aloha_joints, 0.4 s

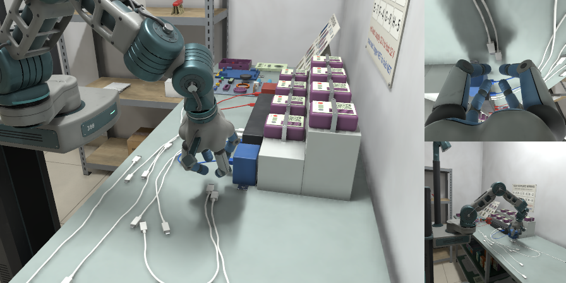R joints 70 -57 40 91 -38 48 -119, 541 -104 875, 1 42 -91, -69 66 30, 30, tips 0 -25 158, 24 0 157, 0 24 158, -24 0 157. Torso joints 575. Base. Camera 743 -795 1276, -26 86 -44, 96 28 -1
[1.230, -0.989, 0.703, 1.589, -0.658, 0.836, -2.080, 0.19, 0.000, -0.025, 0.158, 0.024, 0.000, 0.157, 0.000, 0.024, 0.158, -0.024, 0.000, 0.157, 0.575, 0.000, 0.000, 0.000]

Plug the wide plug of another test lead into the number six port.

[1.222, -0.986, 0.721, 1.565, -0.680, 0.891, -2.173, 0.18, 0.000, -0.024, 0.158, 0.025, 0.000, 0.157, 0.000, 0.024, 0.158, -0.024, 0.000, 0.157, 0.575, 0.000, 0.000, 0.000]
